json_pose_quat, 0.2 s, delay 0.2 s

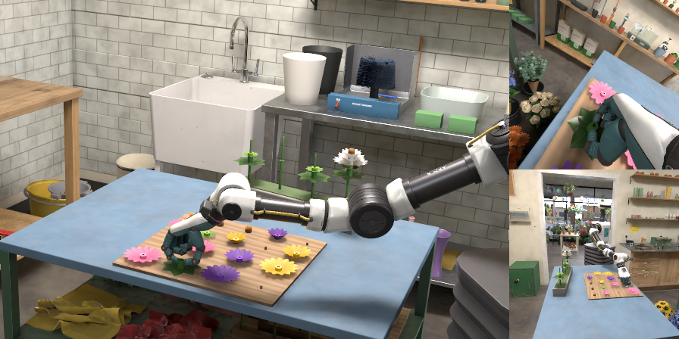R 670 -444 916, 10 15 -98, 81 -59 0, 5, tips 18 31 107, 18 59 109, 6 44 74, -10 40 66, -21 39 60. Base. Camera 906 1155 1702, -23 -92 -32, -97 22 6
{"arm": {"position": [0.670, -0.444, 0.916], "rotation": [0.041, -0.887, -0.454, -0.079], "gripper": 0.005, "thumb": [0.018, 0.031, 0.107], "index": [0.018, 0.059, 0.109], "middle": [0.006, 0.044, 0.074], "ring": [-0.010, 0.040, 0.066], "little": [-0.021, 0.039, 0.060]}, "base": [0.000, 0.000, 0.000]}

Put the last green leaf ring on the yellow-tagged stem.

{"arm": {"position": [0.670, -0.443, 0.915], "gripper": 0.000, "thumb": [0.018, 0.036, 0.104], "index": [0.019, 0.053, 0.105], "middle": [0.006, 0.044, 0.071], "ring": [-0.010, 0.040, 0.062], "little": [-0.020, 0.039, 0.057]}}
